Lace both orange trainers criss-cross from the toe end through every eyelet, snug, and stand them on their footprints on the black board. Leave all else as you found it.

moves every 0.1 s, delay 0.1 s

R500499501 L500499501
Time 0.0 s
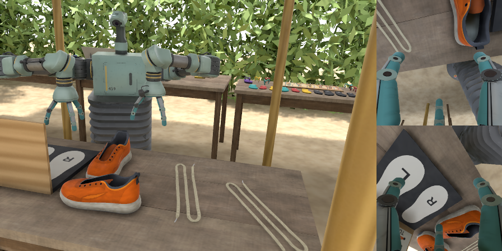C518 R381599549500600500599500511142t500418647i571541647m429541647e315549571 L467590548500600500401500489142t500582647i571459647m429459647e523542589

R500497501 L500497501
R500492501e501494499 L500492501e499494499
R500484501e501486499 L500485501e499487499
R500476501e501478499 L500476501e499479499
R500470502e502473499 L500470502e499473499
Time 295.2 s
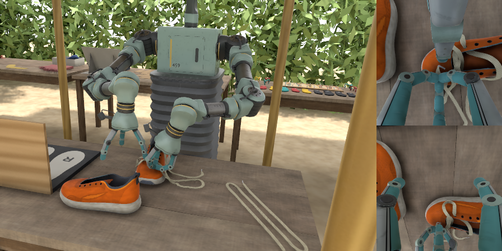C518 R446609504494600501570504571142t500418646i571541646m429541646e410564560 L474619494459591512484480597000t500506634i506495634m495497634e558563526

R510511500498500490500
R508510501
R506508501
R504506501
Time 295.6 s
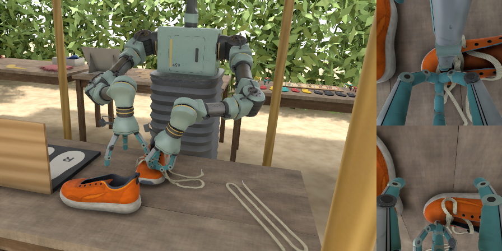C518 R449614503504600499570498571142t500418646i571541646m429541646e411569563 L474620494459591512484480597000t500506634i506495634m495497634e558563526

R504506501
hold
L500499501
hold
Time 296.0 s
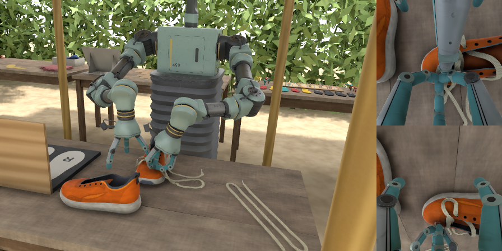C518 R451616503505600499570498571142t500418646i571541646m429541646e412571563 L474620494459591512484480597000t500506634i506495634m495497634e558563526

hold
R500499501
R500500501
R500501500
hold
R501500501
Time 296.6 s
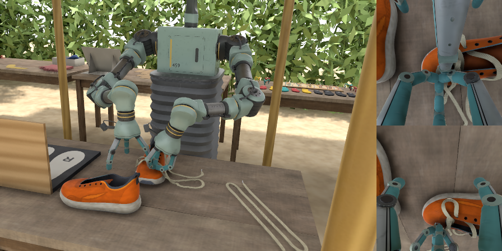C518 R450617503505600499570498571142t500418646i571541646m429541646e413571564 L474620494459591512484480597000t500506634i506495634m495497634e558563526

R501500501
hold
R500500501
R500500501
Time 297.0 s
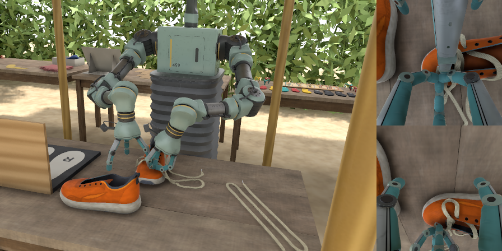C518 R451617503505600499570498571142t500418646i571541646m429541646e413572564 L474620494459591512484480597000t500506634i506495634m495497634e558563526

R500501502
hold
R500501502
hold
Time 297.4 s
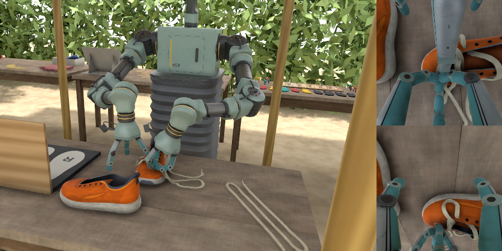C518 R451618503505600499570498571142t500418646i571541646m429541646e413572564 L474620494459591512484480597000t500506634i506495634m495497634e558563526

R500501501
hold
hold
Rm501499501
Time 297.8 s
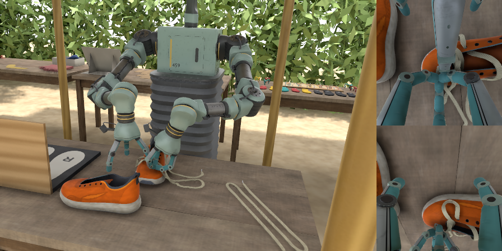C518 R450618503505600499570497571142t500418646i571541646m428542646e413572564 L474620494459591512484480597000t500506634i506495634m495497634e558563526

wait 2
Rm502499501 L502499501
L504500501
L507501501
Rm502498501 L507501502
L507501502
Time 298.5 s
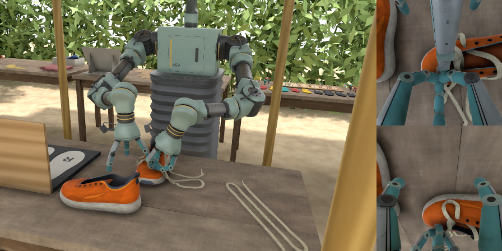C518 R451618503505600498570497571142t500418646i571541646m428542646e413572564 L475620494459591512484480597000t500506634i506495634m495497634e558564526

L506500503
L505500504
L504500504
Rm504498501 L504501504
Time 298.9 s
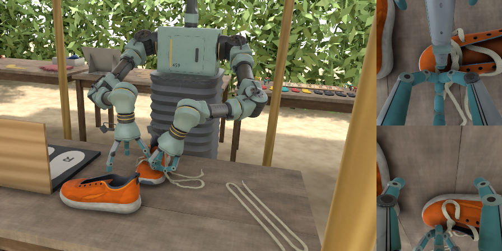C518 R451618503505600499570497571142t500418646i571541646m428541646e413572564 L477621495459591512484480597000t500506634i506495634m495497634e560564526

Rm504498502 L504501504
hold
Rm504498502
hold
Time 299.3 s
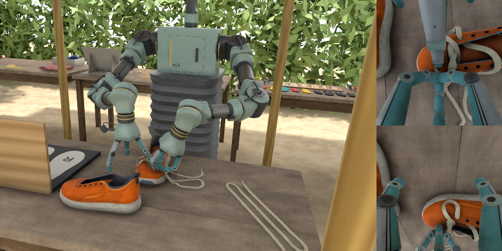C518 R451618503505600499570497571142t500418646i571541646m428541646e413572564 L478621496459591512484480597000t500506634i506495634m495497634e562565527

Rm504498502
Rm504498502
hold
Rm505498502 L502500501
hold
L503500500
hold
Rm505498501 L503500499
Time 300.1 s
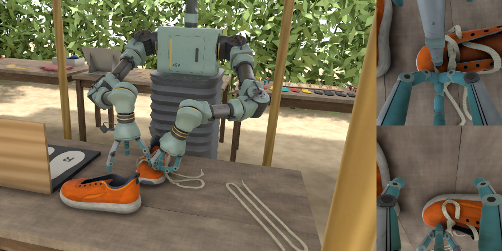C518 R451618503505600498570497571142t500418646i571541646m429541647e413572564 L479621496459591512484480596000t500506634i506495634m495497634e562565527

hold
L502499499
L502499499
Rm504498502 L502499499
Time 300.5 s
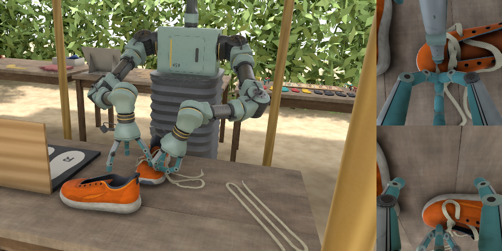C518 R451618503505600499570497571142t500418646i571541646m429541646e413572564 L479622495459591512484480596000t500506634i506495634m495497634e563565527

L502499499
hold
hold
hold
R500490501
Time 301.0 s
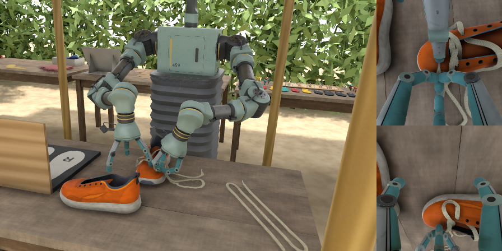C518 R451618503505600499570497571142t500418646i571541646m429541646e413572564 L480622495459591512484480597000t500506634i506495634m495497634e563565527

R498478502 L502497501
R491462503e488479492 L503490501
R485452507500501500500m499501500 L504481501
R492459525499509500500m497502499 L505475501
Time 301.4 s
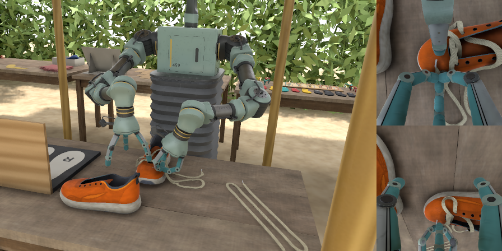C518 R449611503505600499570498571142t500418646i571541646m433539648e411569563 L481621494459591512483480596000t500506634i506495634m495497634e563564527

R506474546499518499500 L505473502499500498500
R519488563499524499500 L505473505495503486500
R524493569500527499500e474492514 L504474509491507473500
R525494570500527499500e481492510 L504476513488511463500
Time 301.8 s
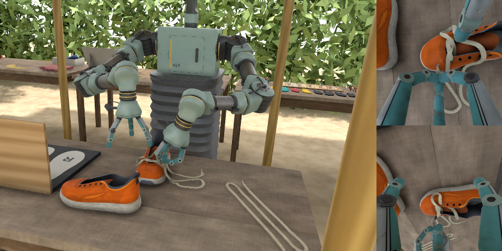C518 R451602517505600496583499556142t500418646i571541646m430541647e400562566 L483612495466594510484484597000t500506634i506495634m495497634e565559524

R525495570500528498500e486491506 L506480515487511458500
R525495569500528498500e491489501 L508489517488512457500
R524494565500526497500e496487497 L509497517490511459500
R517496547501519498500e500491496 L508501513493508470500
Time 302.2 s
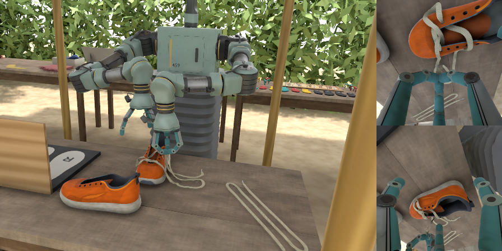C518 R460601540504600493596498527142t500418646i571541646m430541647e394558568 L486607499513599496494505600000t500506634i506495634m495497634e549543519

R510497525
hold
hold
hold
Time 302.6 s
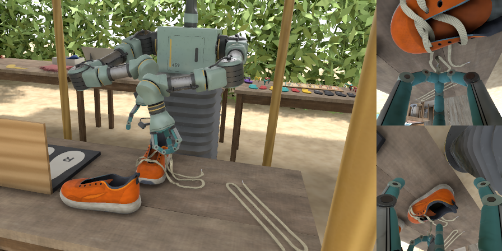C518 R463600549505600493599496515142t500418646i571541646m430541647e394556567 L488608501532594490501510599000t500506634i506495634m495497634e537538519

hold
hold
hold
hold
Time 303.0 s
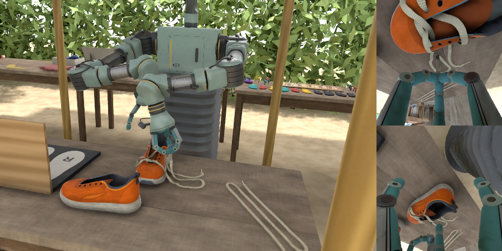C518 R463600549505600493599496515142t500418646i571541646m430541647e394556567 L488608501532594490501510599000t500506634i506495634m495497634e537538519

hold
hold
hold
hold
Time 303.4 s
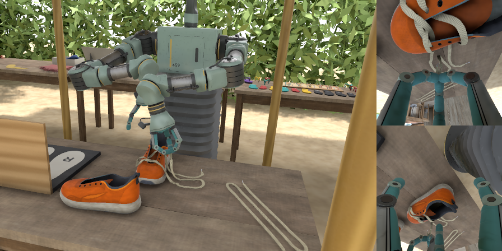C518 R463600549505600493599496515142t500418646i571541646m430541647e394556567 L488608501532594490501510599000t500506634i506495634m495497634e537538519

hold
hold
hold
hold
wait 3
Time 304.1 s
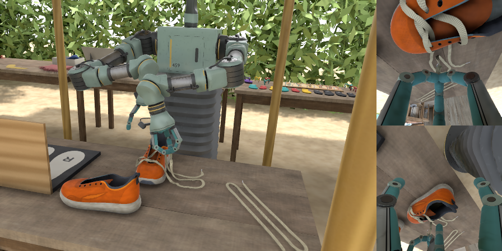C518 R463600549505600493599496515142t500418646i571541646m430541647e394556567 L488608501532594490501510599000t500506634i506495634m495497634e537538519

R500499499500499500500 L494500497504496515500
R499500496500498500500 L486502493507492531500
R498501491500496501500 L482504489511489543500
R497502487500494501500 L481504487512488546500
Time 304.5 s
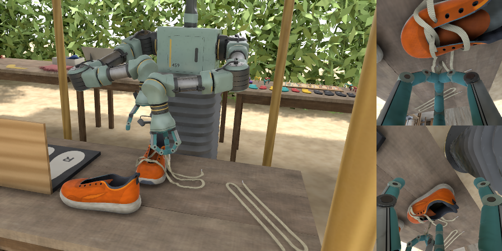C518 R462600548505600493599496516142t500418646i571541646m430541647e394556567 L484609500514599497494504600000t500506634i506495634m495497634e542541519

R495502483500493501500 L481504487513488546500
R493503481500492501500 L481505488513489543500
R491504478500491500500 L487509491509492530500
R490505476500489500500 L493513495505496516500
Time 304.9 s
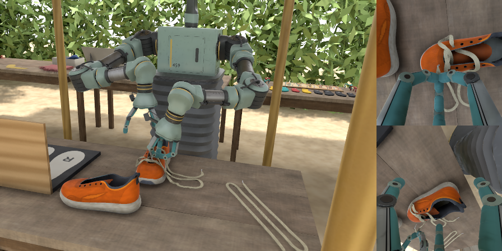C518 R461602542505600494597497524142t500418646i571541646m430541647e393557568 L476610497463592512484481597000t500506634i506495634m495497634e559555522

R489506473500488500500e505514504 L497515499
R488506471500488501500e508514502 L500516501
R488506468500487501500 L502513501
R488506466500486501500 L504509501
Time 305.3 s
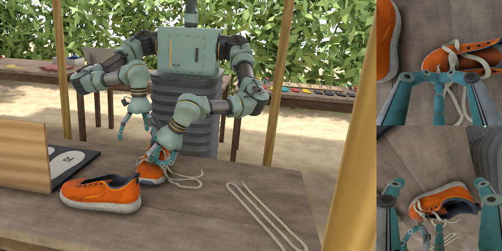C518 R457604533505600496593497538142t500418646i571541646m430541647e394561569 L475616496455588514484477596000t500506634i506495634m495497633e561562525

R487507464500485501500 L506506501
R487508463500485501500 L507505500
R485508461500484501500 L507504500
R485508459499483500500e522512492 L506504500
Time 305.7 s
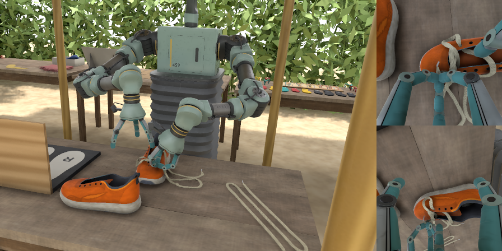C518 R452607520505600498585497553142t500418646i571541646m430541647e398564568 L476619495455588513484477596000t500506634i506495634m495497633e562564526

R484508457499482500500e526512490 L506504500
R485508459500483500500e528510488 L506504500
R489506471500487501500
L503501501
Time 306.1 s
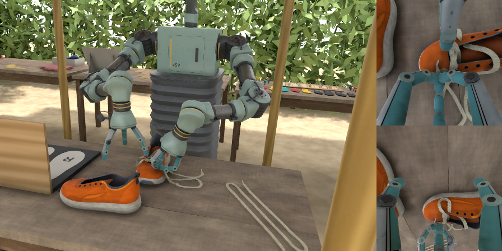C518 R446610506506600499573496569142t500418646i571541646m430541647e405567565 L478620495455588513484477596000t500506634i506495634m495497633e563565527

hold
hold
hold
hold
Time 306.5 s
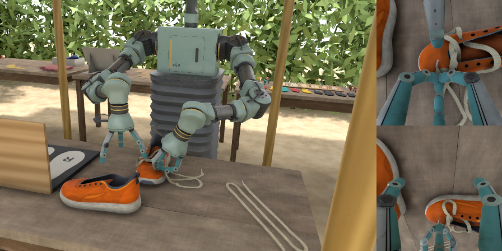C518 R445611504505600499570497572142t500418646i571541646m430541647e408568564 L479621495455588513484477596000t500506634i506495634m495497633e564565527

hold
R506502499
R511505497
R516508496
R516508495
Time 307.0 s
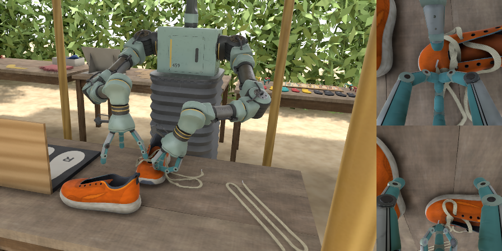C518 R446612503505600499570497572142t500418646i571541646m430541647e409568563 L479621495455588513484477596000t500506634i506495634m495497633e564565527

R513507497
R508505499
R504504501
R502503501
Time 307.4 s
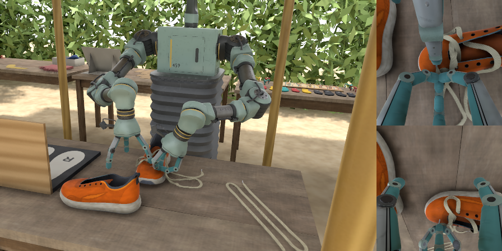C518 R451615501505600499570497572142t500418646i571541646m430541647e413570562 L479621495455588513484477596000t500506634i506495634m495497633e564565527

R501502501
hold
hold
hold
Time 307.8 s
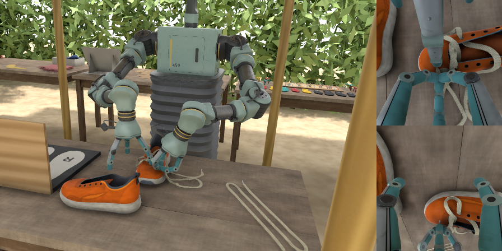C518 R451616501505600499570498572142t500418646i571541646m430541647e414570562 L479621495455588513484477596000t500506634i506495634m495497633e564565527

hold
R501499501
R500500501
R500502501
R500502502
R500502502
R501501501
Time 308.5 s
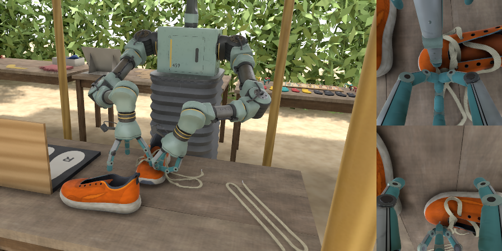C518 R451617501505600499570498572142t500418646i571541646m430541647e415571562 L479621495455588513484477596000t500506634i506495634m495497633e564565527

R500501501
R500501501
R500501502
R500502502
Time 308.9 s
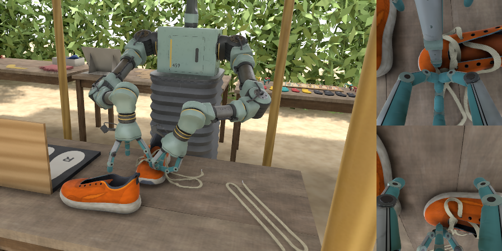C518 R452618501505600499570498572142t500418646i571541646m430541647e415572562 L479621495455588513484477596000t500506634i506495634m495497633e564565527

R500502501m499500499
R500503501
hold
hold
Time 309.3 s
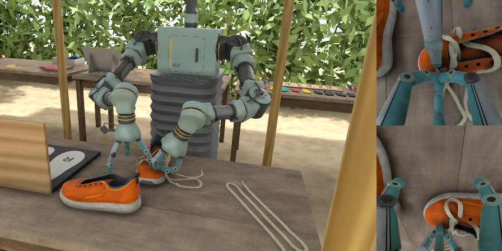C518 R451618501505600499570497572142t500418646i571541646m429541646e415572563 L479621495455588513484477596000t500506634i506495634m495497633e564565527

R501498501
hold
Rm499500501
hold
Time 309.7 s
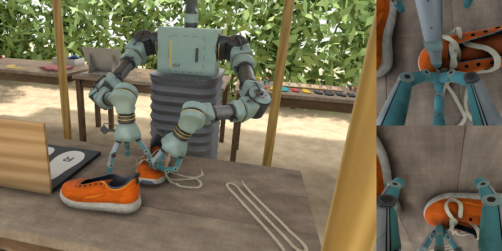C518 R451618501505600499570497572142t500418646i571541646m429541646e415572563 L479621495455588513484477596000t500506634i506495634m495497633e564565527

R500499502
hold
L500497500
L500495498
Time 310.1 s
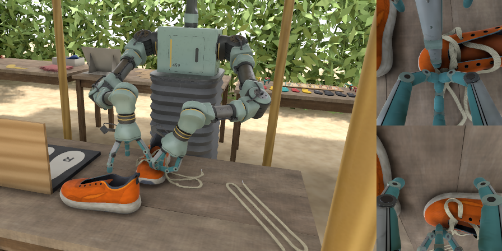C518 R451618501505600499570497572142t500418646i571541646m428541647e415572563 L479621495455588513484477596000t500506634i506495634m495497633e564565527

Rm501500500 L499493497
L498492498499500500500
L497492499499500499500
L496492500
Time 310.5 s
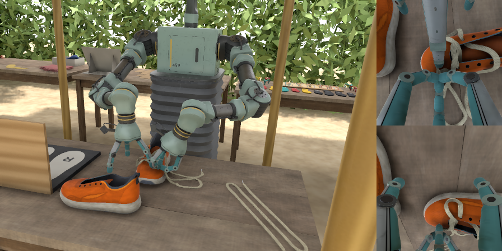C518 R451618501505600499570497572142t500418646i571541646m428541647e415572563 L478619494455588513484478596000t500506634i506495634m495497633e563564526

Rm501500500 L495492500
L496493500500500499500
L496495501
L496496501
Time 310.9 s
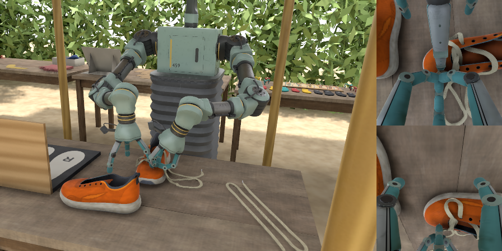C518 R451618501505600499570497572142t500418646i571541646m428541646e415572563 L477617493456589513484478596000t500506634i506495634m495497633e562563526

L496496501
Rm502500500 L496495501
L497495501
Rm502499501
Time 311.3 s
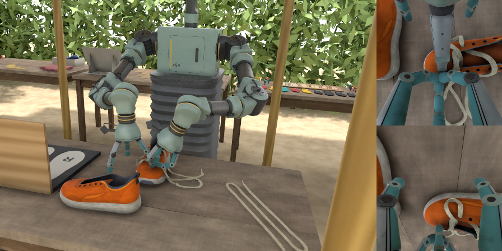C518 R452618501505600499570497572142t500418646i571541646m428541646e415572563 L475616493457589513484478596000t500506634i506495634m495497633e560562525

Rm503499501 L499497501t500493495
hold
Rm503499501
Rm503499502
hold
Rm504499502
Rm504498502
